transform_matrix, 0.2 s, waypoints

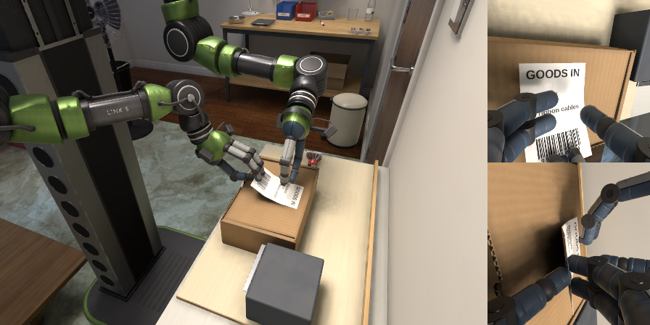R 409 -4 902, 89 0 -46, 46 -1 89, 0, tips 0 -6 144, 12 6 146, -12 6 146. L 478 3 913, -1 -46 -89, 0 -89 46, 20, tips 0 19 146, 12 -18 147, -12 -18 146. Base. Camera 584 -501 1333, -30 74 -60, 93 37 -2
right matrix: 0.007 0.462 0.887 0.409 1.000 -0.008 -0.004 -0.004 0.005 0.887 -0.462 0.902; gripper: 0.000; thumb: 0.000 -0.006 0.144; index: 0.012 0.006 0.146; middle: -0.012 0.006 0.146
left matrix: 1.000 -0.002 -0.005 0.478 -0.004 -0.887 -0.462 0.003 -0.004 0.462 -0.887 0.913; gripper: 0.020; thumb: 0.000 0.019 0.146; index: 0.012 -0.018 0.147; middle: -0.012 -0.018 0.146
base: 0.000 0.000 0.000

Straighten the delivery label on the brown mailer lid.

right matrix: 0.008 0.528 0.849 0.407 1.000 -0.007 -0.005 -0.003 0.003 0.849 -0.528 0.898; thumb: 0.000 0.001 0.141; index: 0.012 -0.001 0.142; middle: -0.012 0.000 0.143
left matrix: 1.000 0.000 -0.001 0.479 -0.001 -0.884 -0.467 -0.013 -0.001 0.467 -0.884 0.903; thumb: 0.000 0.019 0.145; middle: -0.012 -0.018 0.147
